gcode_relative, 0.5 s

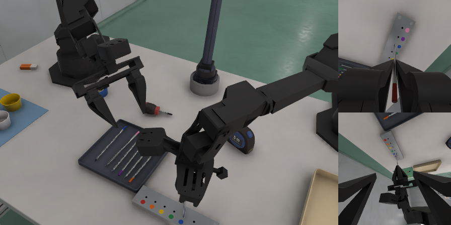R 430 -58 214, 34 61 -71, -87 50 1, 66. L 499 88 109, 4 -20 -98, 99 17 1, 4. Camera 841 185 637, -70 -26 -66, -35 94 0

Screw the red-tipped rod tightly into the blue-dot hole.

T1 G91 G1 X0.0 Y0.0 Z0.0 A0.0 B0.0 C0.0 S65.8
T2 G91 G1 X-0.7 Y0.5 Z0.0 A-0.4 B0.5 C-19.4 S0.0
